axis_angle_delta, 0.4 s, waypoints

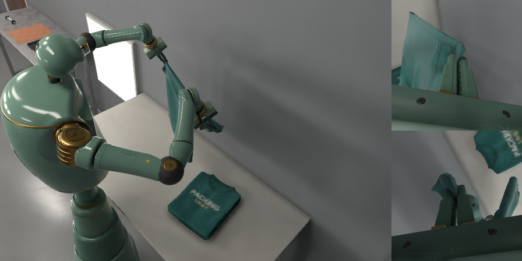R 550 -192 625, 53 -1 -85, -85 1 -53, 4. L 550 379 620, 53 0 -85, 85 0 53, 3. Base. Camera 56 -1019 1496, 33 65 -68, 91 -41 5

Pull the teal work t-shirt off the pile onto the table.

right position: -0.1 0.0 0.1; rotation: -0.62 -0.78 0.12 0.1; gripper: 0.2
left position: -0.1 0.0 0.1; rotation: -0.02 -0.41 0.91 0.1; gripper: 0.1
base: -3.9 6.9 7.0
